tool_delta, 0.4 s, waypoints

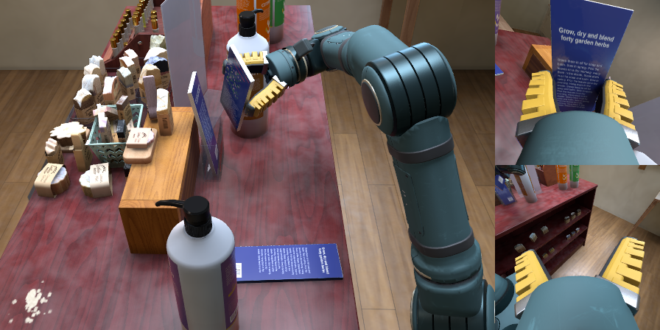R 640 455 676, -58 35 74, 73 -19 66, 87. L -23 483 760, -88 13 -46, -46 -50 74, 63. Camera 700, -1 66 75, 100 2 0

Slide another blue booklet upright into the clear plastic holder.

R500500500 L487536514458499541490
